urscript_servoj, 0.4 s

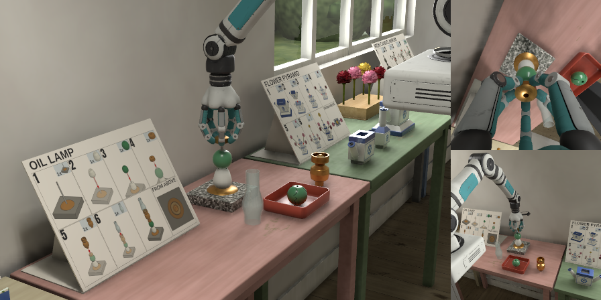R joints 1 59 78 0 43 -160, 685 -12 182, -1 0 -100, -93 36 1, 34, tips 0 -22 146, 22 -7 146, 15 21 147, -16 22 146, -24 -8 147. Torso joints 890. Camera -245 1483 687, 50 -81 -29, -85 -52 -1
servoj([0.0210, 1.0292, 1.3698, 0.0038, 0.7459, -2.7998])
rq_move(200)
set_thumb([0.000, -0.022, 0.146])
set_index([0.022, -0.007, 0.146])
set_middle([0.015, 0.021, 0.147])
set_ring([-0.016, 0.022, 0.146])
set_little([-0.024, -0.008, 0.147])
set_torso([0.890])

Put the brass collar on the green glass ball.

servoj([0.0214, 1.0284, 1.3796, 0.0045, 0.7361, -2.8007])
rq_move(224)
set_thumb([0.000, -0.009, 0.140])
set_index([0.005, -0.002, 0.138])
set_middle([0.004, 0.005, 0.137])
set_ring([-0.006, 0.005, 0.137])
set_little([-0.007, 0.000, 0.137])
